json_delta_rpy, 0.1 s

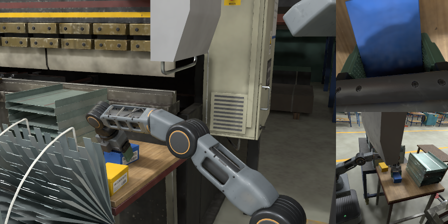R 627 -236 780, -10 -49 -86, -98 20 0, 78. Camera 40 834 1225, 34 -91 -23, -94 -35 1

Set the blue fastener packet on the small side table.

{"arm": {"position": {"x": 0.1, "y": 0.2, "z": -0.3}, "grip": 0.73}}
